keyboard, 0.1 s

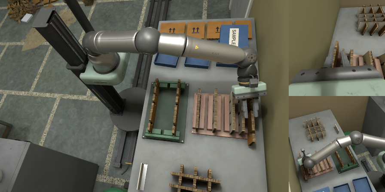R 255 806 286, 6 65 -76, -100 4 -4, 25. Camera 1797, -19 88 44, 98 21 0

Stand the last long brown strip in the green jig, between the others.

> d4 f5 s1 e3
